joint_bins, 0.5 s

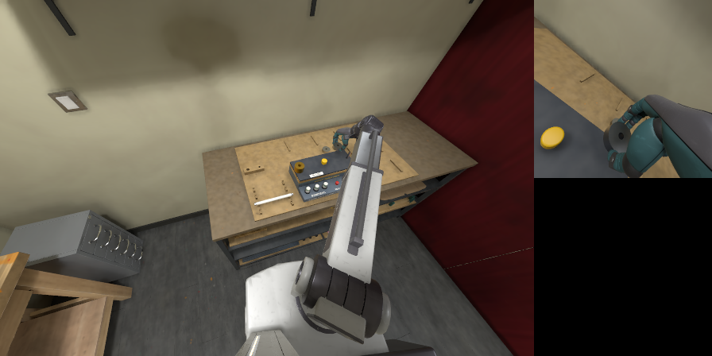R joints 30 91 157 26 -65 -47, 704 -284 1000, 0 0 -100, 98 20 0, 42, tips 15 18 122, 24 75 123, 6 75 123, -8 28 64, -17 31 56. Torso joints 686. Base. Camera 28 163 1658, 60 -6 -80, -9 -100 0

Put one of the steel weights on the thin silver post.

148 127 141 136 119 108 73 128 128 128 128 128 128 128 128 128 128 128 128 128 128 128 128 128 128 128
